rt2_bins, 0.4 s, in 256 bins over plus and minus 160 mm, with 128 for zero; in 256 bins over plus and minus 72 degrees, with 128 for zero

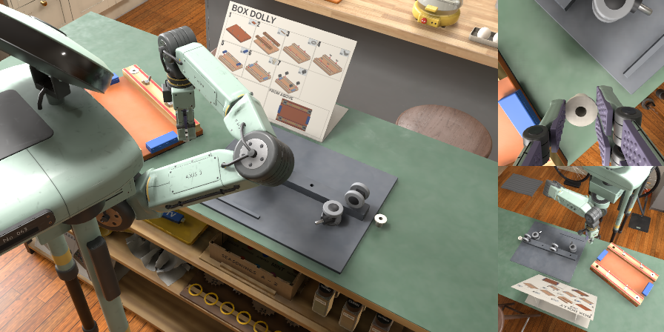R 487 103 1027, 1 -1 -100, -51 -86 0, 27. Base. Camera -90 -764 1894, 49 53 -69, 75 -66 2

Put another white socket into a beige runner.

0 76 201 125 128 128 132 225 128 128 128
